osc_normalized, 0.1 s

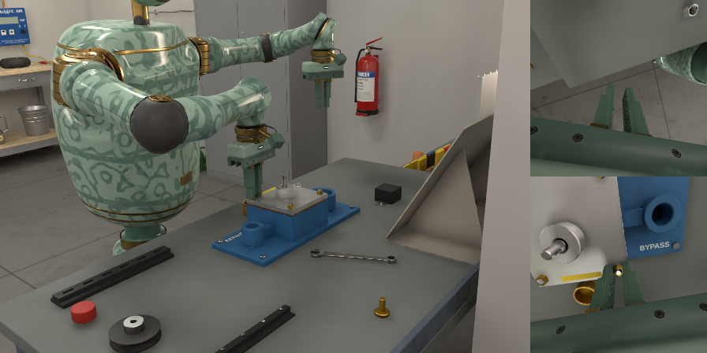R 379 -106 97, 0 0 -100, -29 -96 0, 12. L 418 361 212, 0 0 -100, -80 -59 0, 13. Base. Camera 799 -1126 491, -34 89 -31, 94 35 -4

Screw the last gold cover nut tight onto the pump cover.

[0.000, 0.000, 0.000, -0.001, 0.001, -0.322, 1.00, 0.000, 0.000, 0.000, 0.000, 0.000, 0.000, 0.77, 0.000, 0.000, 0.000]
